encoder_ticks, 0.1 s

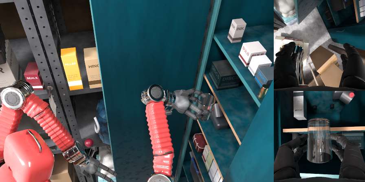R joints 131 38 -78 77 -144 107 151, 681 -423 1247, 60 -69 -41, 75 66 -1, 57, tips 19 -37 147, 18 36 146, -18 38 146, -18 -39 146. L joints 161 -2 -118 128 -77 25 44, 340 -116 857, 23 -35 -91, 16 -91 39, 126, tips 18 74 147, 18 -74 147, -18 -74 147, -18 74 147. Torso joints 245. Camera -54 -607 2084, 56 39 -72, 57 -82 -1
3544,2481,1157,2924,412,3269,3763,57,19,-37,147,18,36,146,-18,38,146,-18,-39,146,3879,2022,702,3510,1177,2332,2543,126,18,74,147,18,-74,147,-18,-74,147,-18,74,147,245

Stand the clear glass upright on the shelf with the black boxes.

3579,2480,1168,2890,417,3266,3713,42,18,-19,143,18,11,140,-18,11,141,-18,-12,141,3879,2022,702,3510,1177,2332,2544,126,18,74,147,18,-74,147,-18,-74,147,-18,74,147,245
